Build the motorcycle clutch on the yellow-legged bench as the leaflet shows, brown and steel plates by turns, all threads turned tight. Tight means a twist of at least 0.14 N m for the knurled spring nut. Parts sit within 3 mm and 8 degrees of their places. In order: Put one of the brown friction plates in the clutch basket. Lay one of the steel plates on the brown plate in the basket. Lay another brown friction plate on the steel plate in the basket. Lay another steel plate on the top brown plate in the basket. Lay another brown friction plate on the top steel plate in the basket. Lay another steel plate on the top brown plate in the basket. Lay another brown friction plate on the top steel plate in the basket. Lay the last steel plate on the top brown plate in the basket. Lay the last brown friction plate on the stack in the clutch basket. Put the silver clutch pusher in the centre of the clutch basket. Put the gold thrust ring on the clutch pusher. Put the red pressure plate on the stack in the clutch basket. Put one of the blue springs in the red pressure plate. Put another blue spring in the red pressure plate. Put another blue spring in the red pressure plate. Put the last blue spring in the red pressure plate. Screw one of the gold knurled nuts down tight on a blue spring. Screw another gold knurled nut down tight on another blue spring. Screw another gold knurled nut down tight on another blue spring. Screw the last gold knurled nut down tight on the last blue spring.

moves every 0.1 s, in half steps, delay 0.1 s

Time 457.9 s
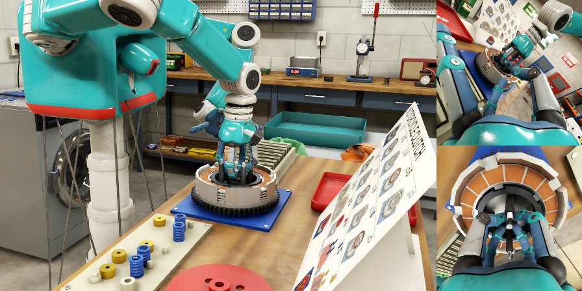C516 R513578472500600500407500537015t500487622i515500622m500516623r484500622e465485433 L508565517527500404500400500012t500513623i596500609m500487623r407500611e523509604

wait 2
R498498500500502500500
R498498500500504500500t500501499i497500498m500495497r504500498
R498498500500504500500t500493500i505500500m500504499r496500500
Rt500487501i510500501m500510500r490500501
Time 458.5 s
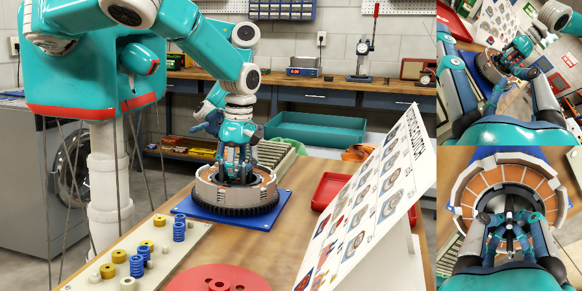C516 R512578472500600500408500539016t500486622i515500622m500516622r484500622e465485433 L508565517527500404500400500012t500513623i596500609m500487623r407500611e523509604

R498496502t500487501i511500501m500511501r489500501
R498490502t500492501
R498470502r496500500
R498448500m500501500
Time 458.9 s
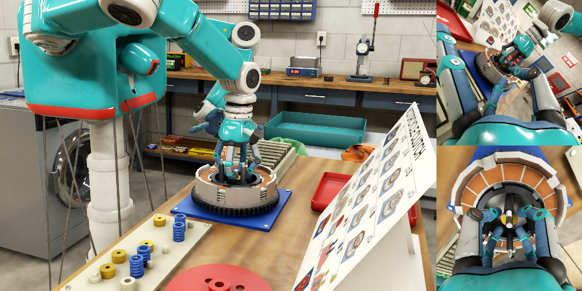C516 R512575472500600500408500539039t500474623i526500623m500526623r474500623e464484432 L508565517527500404500400500012t500513623i596500609m500487623r407500611e523509604

R500428500
R498416494t500498500i502500500m500502500r498500500
R496428468
R491450438
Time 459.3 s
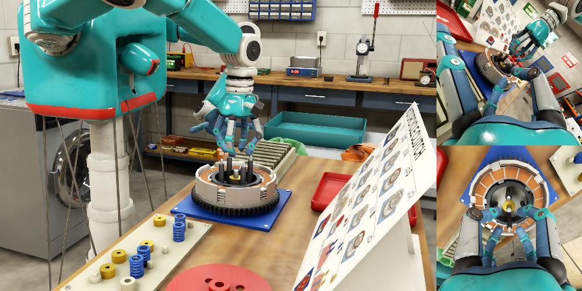C516 R512560469500600500408500539041t500472623i527500623m500527623r473500623e459476430 L508565517527500404500400500012t500513623i596500609m500487623r407500611e523509604

R487476413500498502500
R486498397500496500500
R486508391500496500500e453508465
R486508391
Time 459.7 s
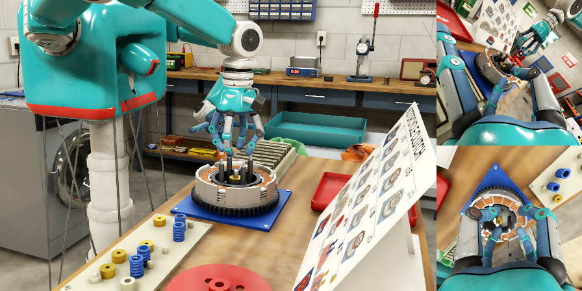C516 R510558448500600500407500537043t500472623i528500623m500528623r472500623e448476421 L508565517527500404500400500012t500513623i596500609m500487623r407500611e523509604

R486508391500498500500
R486510391500496500500
R486508391500496500500
R486508393500496500500
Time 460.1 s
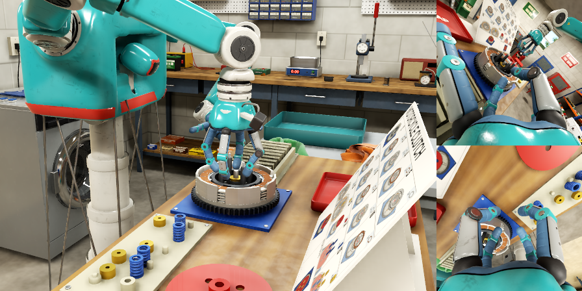C516 R507561423500600501406500535043t500472623i528500623m500528623r472500623e440480416 L508565517527500404500400500012t500513623i596500609m500487623r407500611e523509604

R486508393
R486512393498496500500
R486526397
R487544407500496500500
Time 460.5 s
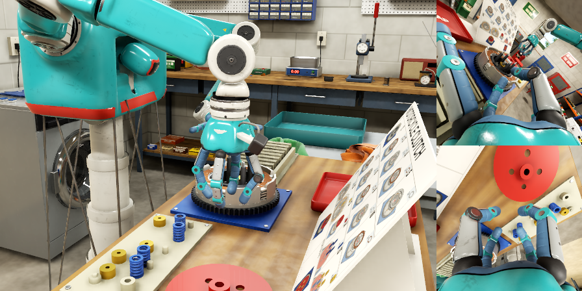C516 R505565400500600500405500532043t500472623i528500623m500528623r472500623e438486414 L508565517527500404500400500012t500513623i596500609m500487623r407500611e523509604

R490564425
R494574444
R495560466
R497536480
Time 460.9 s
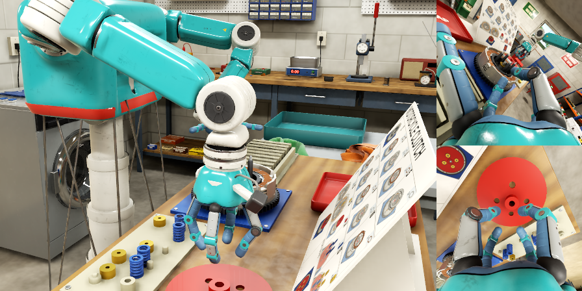C516 R503579387499600501405499531043t500472623i528500623m500528623r472500623e443497415 L508565517527500404500400500012t500513623i596500609m500487623r407500611e523509604

R497514492
R498502498
hold
R498498500
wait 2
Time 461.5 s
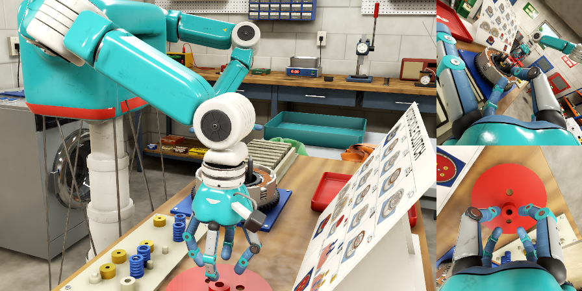C516 R503582385500600500405500531043t500472623i528500623m500528623r472500623e443499415 L508565517527500404500400500012t500513623i596500609m500487623r407500611e523509604

R498512500
R496526500500502500500
R496532500
R498530498500502498500
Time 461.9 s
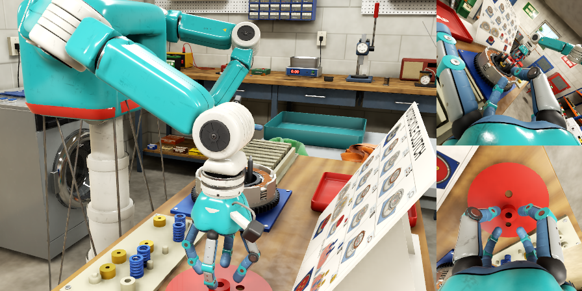C516 R503587385499600500405499532043t500472623i528500623m500528623r472500623e444502416 L508565517527500404500400500012t500513623i596500609m500487623r407500611e523509604

R498526500
R498518500
R498510500
hold
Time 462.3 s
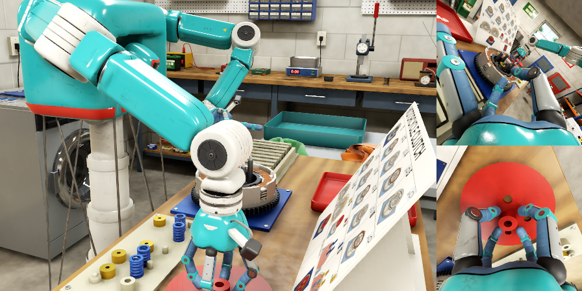C516 R503592385500600500405500533043t500472623i528500623m500528623r472500623e445506416 L508565517527500404500400500012t500513623i596500609m500487623r407500611e523509604

hold
Rt500504500i496500500m500496500r504500500
Rt500505500m500495500
Rt500505500i495500500m500495500r505500500
Rt500505500i495500500m500495500r505500500
